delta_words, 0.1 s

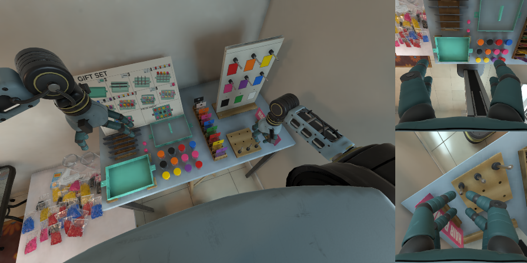R 289 637 339, 0 100 0, -98 0 19, 16, tips 19 -16 130, 19 16 131, -19 16 130, -19 -16 131. L -264 410 225, 0 100 0, 95 0 32, 112, tips 19 66 131, 19 -66 131, -19 -66 131, -19 66 131. Base. Camera 723, 0 87 50, 100 0 0

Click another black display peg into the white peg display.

R down 26 away 1 tipaway 0 open 1t500500500i500501500m500499500r500500500 L right 0 tipaway 0 B500500500
